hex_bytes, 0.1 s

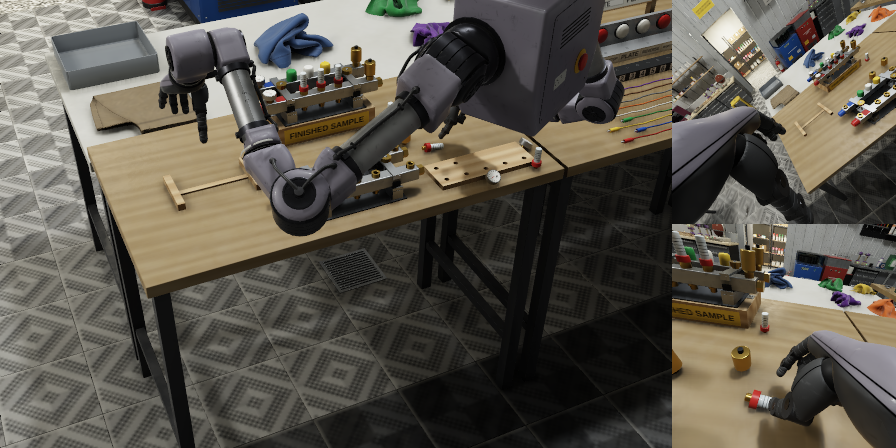R 277 1278 2067, -42 90 -13, -18 6 98, 17, tips 15 24 124, 22 69 126, 5 43 74, -11 40 66, -27 38 59. L -272 877 1454, 0 100 0, 33 0 -94, 96, tips 15 12 123, 26 -105 124, 5 -106 125, -16 -106 122, -40 -102 103. Base. Camera 1335, 0 61 79, 100 1 0

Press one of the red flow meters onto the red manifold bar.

8007E2822825889800D2A800800800800800800800800800800800800800800800800800800800800800000800800800800800800800800800800800800800800800800800800
